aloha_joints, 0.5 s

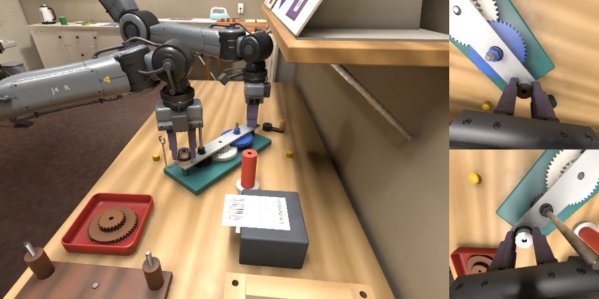R joints 6 4 -32 98 32 -103 75, 417 -103 88, 0 0 -100, 96 27 0, 31. L joints 30 -6 -10 60 -22 -91 37, 577 109 76, 0 0 -100, -8 100 0, 27. Torso joints 786. Base. Camera 559 -579 409, -8 84 -54, 100 9 0
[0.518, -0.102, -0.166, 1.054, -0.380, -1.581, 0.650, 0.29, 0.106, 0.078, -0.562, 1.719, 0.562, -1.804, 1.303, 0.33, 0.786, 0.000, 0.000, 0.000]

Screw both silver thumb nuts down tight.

[0.576, -0.080, -0.145, 0.970, -0.707, -1.549, 0.228, 0.19, 0.154, 0.110, -0.652, 1.693, 0.802, -1.825, 1.758, 0.21, 0.786, 0.000, 0.000, 0.000]
